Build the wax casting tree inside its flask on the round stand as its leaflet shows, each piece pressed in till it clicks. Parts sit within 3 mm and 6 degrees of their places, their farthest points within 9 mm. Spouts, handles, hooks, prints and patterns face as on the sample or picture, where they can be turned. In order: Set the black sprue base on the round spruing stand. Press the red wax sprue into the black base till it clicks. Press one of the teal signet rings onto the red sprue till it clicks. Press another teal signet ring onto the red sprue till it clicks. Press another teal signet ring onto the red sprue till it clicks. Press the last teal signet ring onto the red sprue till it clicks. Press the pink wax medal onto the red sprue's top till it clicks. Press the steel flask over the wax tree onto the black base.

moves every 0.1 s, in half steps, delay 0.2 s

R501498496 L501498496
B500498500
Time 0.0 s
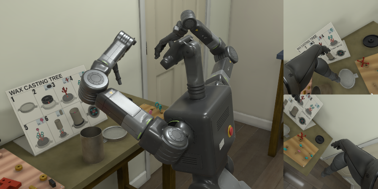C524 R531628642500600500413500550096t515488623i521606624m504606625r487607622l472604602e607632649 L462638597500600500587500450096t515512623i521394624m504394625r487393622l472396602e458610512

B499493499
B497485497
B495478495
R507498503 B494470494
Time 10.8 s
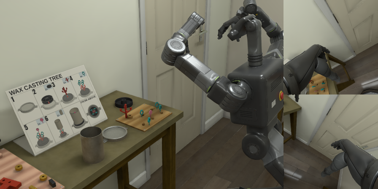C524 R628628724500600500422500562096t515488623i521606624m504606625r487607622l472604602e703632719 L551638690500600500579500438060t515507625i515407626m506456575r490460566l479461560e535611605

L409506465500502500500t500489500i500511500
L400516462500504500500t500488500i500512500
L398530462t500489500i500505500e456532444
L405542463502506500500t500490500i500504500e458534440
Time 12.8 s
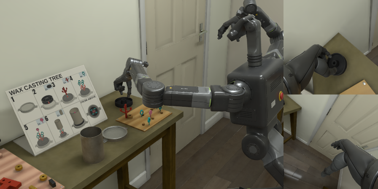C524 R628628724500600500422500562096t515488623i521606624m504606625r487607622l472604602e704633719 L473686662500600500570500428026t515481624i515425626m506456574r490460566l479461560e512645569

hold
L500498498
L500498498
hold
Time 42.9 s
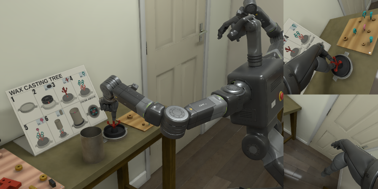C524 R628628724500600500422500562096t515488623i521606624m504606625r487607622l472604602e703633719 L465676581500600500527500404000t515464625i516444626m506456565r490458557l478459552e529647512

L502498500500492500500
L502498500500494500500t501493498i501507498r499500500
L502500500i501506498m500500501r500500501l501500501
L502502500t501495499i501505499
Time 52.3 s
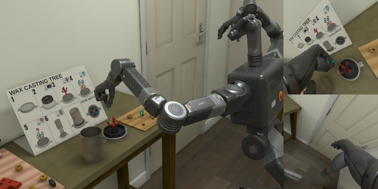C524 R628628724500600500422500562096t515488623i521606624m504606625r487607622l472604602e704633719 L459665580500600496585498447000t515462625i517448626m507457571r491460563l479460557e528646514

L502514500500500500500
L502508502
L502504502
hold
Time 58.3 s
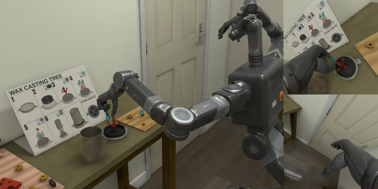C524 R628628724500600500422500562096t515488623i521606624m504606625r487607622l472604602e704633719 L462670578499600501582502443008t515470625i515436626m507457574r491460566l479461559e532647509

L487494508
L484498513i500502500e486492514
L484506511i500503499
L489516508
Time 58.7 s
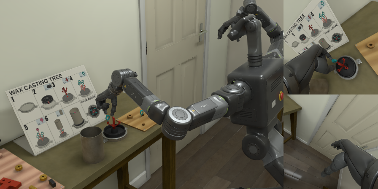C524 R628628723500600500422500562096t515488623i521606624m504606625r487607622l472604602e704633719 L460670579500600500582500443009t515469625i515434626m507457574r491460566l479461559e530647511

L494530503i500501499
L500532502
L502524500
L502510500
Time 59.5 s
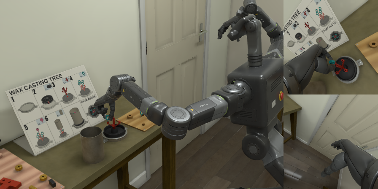C524 R628628724500600500422500562096t515488623i521606624m504606625r487607622l472604602e704633719 L459676581500600500582500443008t515470625i515437625m507457574r491460566l479461559e530647511

hold
Li500504500
Lt500496500i500504500
Li500504500
Lt500497500i500504500
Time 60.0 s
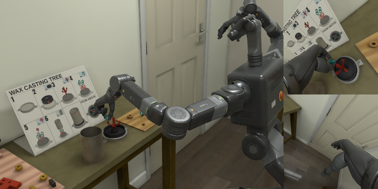C524 R628628724500600500422500562096t515488623i521606624m504606625r487607622l472604602e704633719 L459676581500600500582500443000t515463624i516441625m507457574r491460566l479461559e530647511

Lt500496500i500505500
Lt500496500i500505500
Lt500499500i500502500
Lt501498499i501502499m500500499r499500499l500500499
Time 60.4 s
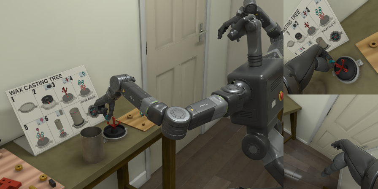C524 R628628724500600500422500562096t515488623i521606624m504606625r487607622l472604602e704633719 L459676581500600500582500443000t515460624i516446626m507457574r491460566l479461559e530647511

Li501503498m500500498r499500498l500500498
Li500501499m500500497
Li500500499r500499498
Li500500499
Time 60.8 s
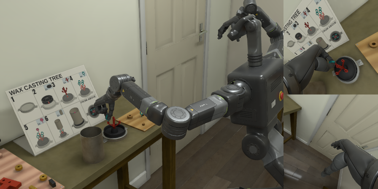C524 R628628724500600500422500562096t515488623i521606624m504606625r487607622l472604602e704633719 L459676581500600500582500443000t515462625i517448626m507457571r490460564l478461558e530647511

L502496500
hold
L502496500
hold
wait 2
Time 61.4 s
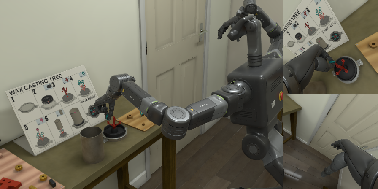C524 R628628724500600500422500562096t515488623i521606624m504606625r487607622l472604602e704633719 L459676581500600500582500443000t515463625i517448626m507457571r490459563l478461557e530647511

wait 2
L500500500t500497499i500499500l500499499
Lt500499500l500500499
L502500500t500501500l500501500
L502500500t500501500i500498501l500501501
Lt500502500i499497501
Lt500502500i499496501
Lt500505500i499493500m500500501r500500501
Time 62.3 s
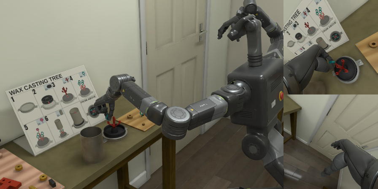C524 R628628724500600500422500562096t515488623i521606624m504606625r487607622l472604602e704633719 L459676581500600500582500443000t515464625i516446626m507457571r490459563l478461557e530647511

Lt500507499i499489498m500500502r500500502l501500501
Lt500504500i499488497m500500502
Lt500501500i499494498m500500502r500500502l501500501
Li500499500r500501501l500499501
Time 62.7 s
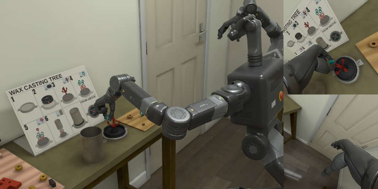C524 R628628724500600500422500562096t515488623i521606624m504606625r487607622l472604602e704633719 L459676581500600500582500443008t514470625i515437625m507457573r490459564l479461558e530647511

Lr500501501
Li500502500m499500501
hold
Li500501500
L502496500
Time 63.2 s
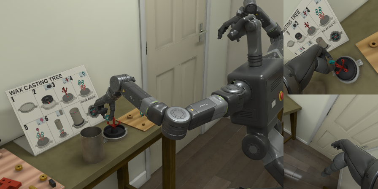C524 R628628724500600500422500562096t515488623i521606624m504606625r487607622l472604602e704633719 L459676581500600500582500443008t515470625i515436625m506457574r490460566l478461559e530647511

L502494502
L505480503
L510468509t501502500i500498500
L530464523
L554470542500498500500
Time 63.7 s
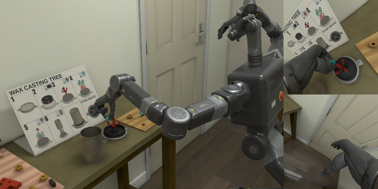C524 R628628724500600500422500562096t515488623i521606624m504606625r487607622l472604602e704633719 L459674581500600500582500443008t515470625i515436625m506457574r490460566l478461559e529647511

L577482558
L588494568500496500500
L598508575500496500500
L598514575500496500500e485492521
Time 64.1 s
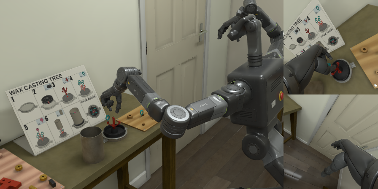C524 R628628724500600500422500562096t515488623i521606624m504606625r487607622l472604602e704633719 L470669589500600500583500444011t515472625i516435625m506457574r490460566l478461559e529646512

L596518575500496500500
L593522574500494498500
L596526575
L595526573500496498500
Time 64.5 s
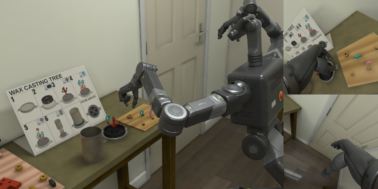C524 R628628724500600500422500562096t515488623i521606624m504606625r487607622l472604602e704633719 L489672604499600500585501447011t515472625i516435625m506457574r490460566l478461559e525646517

L593526574500496500500e463494569
L593528574500496500500e463488579
L588526568500496500500e464494589
L581522561e470494588
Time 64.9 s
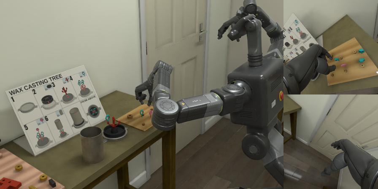C524 R628628724500600500422500562096t515488623i521606624m504606625r487607622l472604602e704633719 L507678618499600500586500449011t515472625i516435625m506457574r490460566l478461559e518645530

L558516543e478502564
L533508525e488500538
L516506510e495502521
L509500505
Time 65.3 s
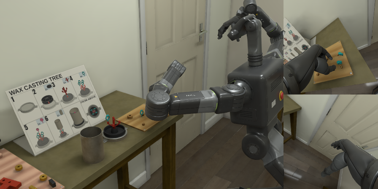C524 R628628724500600500422500562096t515488623i521606624m504606625r487607622l472604602e704633719 L521682629499600500587500451011t515472625i516435625m506457574r490460566l478461559e514644544

L504498501
hold
hold
hold
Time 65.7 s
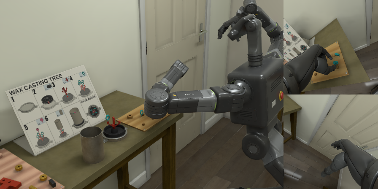C524 R628628724500600500422500562096t515488623i521606624m504606625r487607622l472604602e704632719 L522682630500600500587500451011t515472625i516435625m506457574r490460566l478461559e514644545

hold
L500500498500498500500
L499500496
hold
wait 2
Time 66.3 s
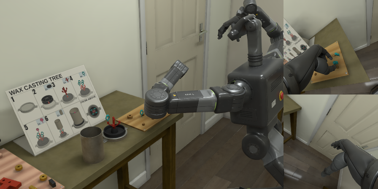C524 R628628724500600500422500562096t515488623i521606624m504606625r487607622l472604602e704633719 L522683630500600500587500451011t515472625i516435625m506457574r490460566l478461559e514644545

L498506500
L494514501502502500500
L494528501
L496532501
L500532500
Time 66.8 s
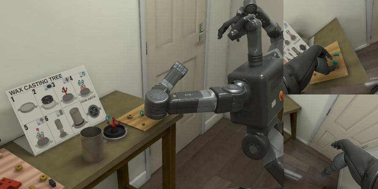C524 R628628724500600500422500562096t515488623i521606624m504606625r487607622l472604602e704633719 L521685631500600500587500451011t515472625i516435625m506457574r490460566l478461559e514646545

L500522498
L500512498
hold
hold
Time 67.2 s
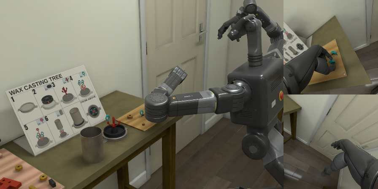C524 R628628724500600500422500562096t515488623i521606624m504606625r487607622l472604602e704633719 L521691631500600500587500450011t515472625i516435625m506457574r490460566l478461559e514648544

Lt500495499i500502500
Lt500493499i500504500
Li500504500
Li500505500
Lt499497500i500505500
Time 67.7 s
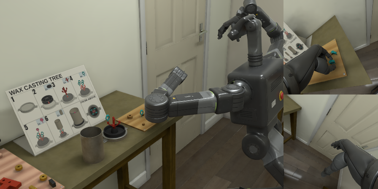C524 R628628724500600500422500562096t515488623i521606624m504606625r487607622l472604602e704633719 L521691631500600500587500451005t515467624i516437625m506457574r490460566l478461559e514648544

Li500505500
Lt500497500i501505500
Lt500497500i501505500
Lt500497501i501505500
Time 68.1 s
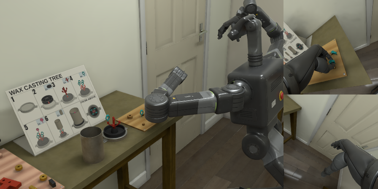C524 R628628724500600500422500562096t515488623i521606624m504606625r487607622l472604602e704633719 L521691631500600500587500451000t515463624i516443626m506457574r490460566l478461559e514648544

Lt500497501i500504500
hold
L500492498t500497498i500504498m500500499r500500499
L500484498i501504499m500500498r500500498l501500499
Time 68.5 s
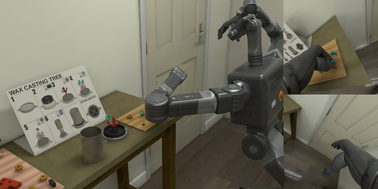C524 R628628724500600500422500562096t515488623i521606624m504606625r487607622l472604602e704633719 L521691631500600500587500451000t515461625i516447626m506457574r490460566l478461559e514648544

L500470498t501497498m500500497l501500498
L497460496t501496499i501504499r500499498
L495462495m500500498
L493472493l500500499
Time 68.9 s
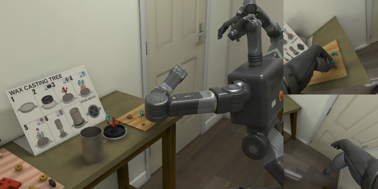C524 R628628724500600500422500562096t515488623i521606624m504606625r487607622l472604602e704633719 L521687631500600500587500451000t515461624i517448626m506457572r490460564l479461558e514647544

L495486495i500503499r500500499
L497492496
hold
L500498498
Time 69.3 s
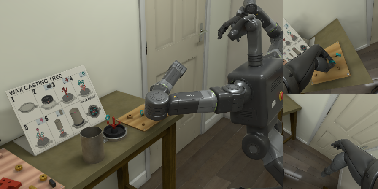C524 R628628724500600500422500562096t515488623i521606624m504606625r487607622l472604602e704633719 L520682630500600500587500451000t515461624i517448626m506457571r490459563l479460557e514645544

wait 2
L499486496
L495474493
L477456482500502500500e508478476
L458450466500504500500
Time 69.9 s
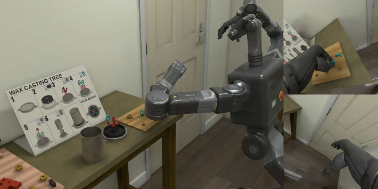C524 R628628724500600500422500562096t515488623i521606624m504606625r487607622l472604602e704633719 L520681630500600500587500451000t515461624i517448626m506457571r490459562l479461557e514644543

L437456450500506500500
L425472440
L418486435500504500500
L416492433498506500500
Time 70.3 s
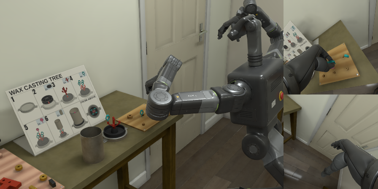C524 R628628724500600500422500562096t515488623i521606624m504606625r487607622l472604602e704633719 L511673623500600500586500448000t515461624i517448626m506457571r490459562l479461557e518643532

L416494433498506500500
L416496433500506500500
L418496435500504500500
L416494435500504502500
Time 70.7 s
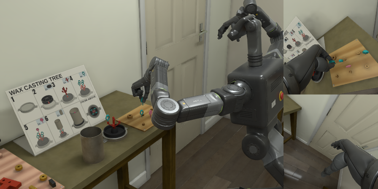C524 R628628724500600500422500562096t515488623i521606624m504606625r487607622l472604602e704633719 L495671610500600499584499445000t515461624i517448626m506457571r490459562l479461557e524645520

L416494435500504502500
L416498435500504502500
L421500438500504500500
L430502445498504500500e507498491
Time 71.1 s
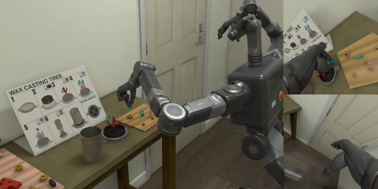C524 R628628724500600500422500562096t515488623i521606624m504606625r487607622l472604602e704633719 L478671598500600500582500443000t515461624i517448626m506457571r490459562l479461557e528647514

L451504462e505496493
L474506478500502502500
L490506491
L495504495
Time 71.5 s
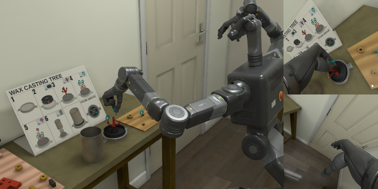C524 R628628724500600500422500562096t515488623i521606624m504606625r487607622l472604602e704633719 L466671588500600499581499441000t515461624i517448626m506457571r490459562l479461557e529646513

L498500498
L498500498
hold
hold
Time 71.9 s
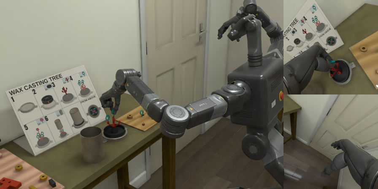C524 R628628724500600500422500562096t515488623i521606624m504606625r487607622l472604602e704633719 L465672587500600499580500441000t515461624i517448626m506457571r490459562l479461557e529647512

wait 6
L502498502
hold
hold
L500498500
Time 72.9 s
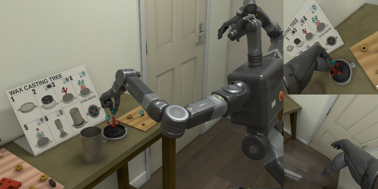C524 R628628724500600500422500562096t515488623i521606624m504606625r487607622l472604602e704633719 L465673587500600499580500441000t515461624i517448626m506457571r490459562l479461557e529647512

hold
L500500500
L502504500500498498500
L502506500
L502508500
L500506500
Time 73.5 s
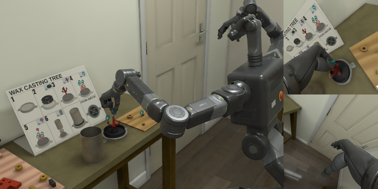C524 R628628724500600500422500562096t515488623i521606624m504606625r487607622l472604602e704633719 L465673587500600499581499441000t515461624i517448626m506457571r490459562l479461557e529647513

L500508500
L500508500
L502510500
L502506500
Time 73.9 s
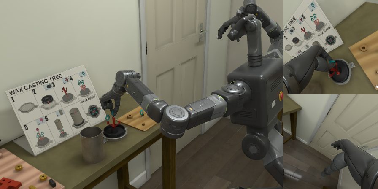C524 R628628724500600500422500562096t515488623i521606624m504606625r487607622l472604602e704633719 L465675587501600499581499441000t515461624i517448626m506457571r490459562l479461557e529647512

L502504500
hold
hold
hold
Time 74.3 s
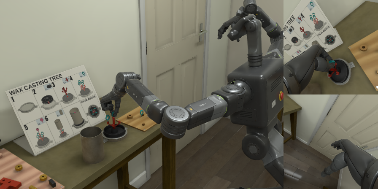C524 R628628724500600500422500562096t515488623i521606624m504606625r487607622l472604602e704633719 L465676587501600499581499441000t515461624i517448626m506457571r490459562l479461557e529647512

Lt500498500i500502500
Lt500501500i500501500
Li500499500
Lt500501500i500498500
Lt500502500i499497500
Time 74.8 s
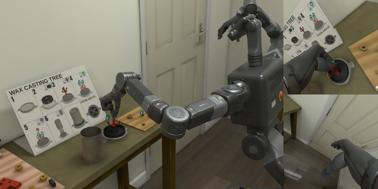C524 R628628724500600500422500562096t515488623i521606624m504606625r487607622l472604602e704633719 L465676587501600499581499441000t515463625i516448626m506457571r490459562l479461557e529647512

Lt500503500i499497500
Lt501508500i499489500m500500501r500500501l500500501
Lt501506500i499491500m500500502r500500502l500500502
Lm500500502
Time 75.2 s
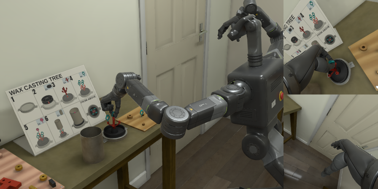C524 R628628724500600500422500562096t515488623i521606624m504606625r487607622l472604602e704633719 L465677587501600499581499441001t515466625i516443626m506457571r490459563l479461557e529647512

Lt500501500m500500502r500500502
Ll500500501
Lm500500501
Lr500500501
L502496500
L502496498
L504496497502500502500
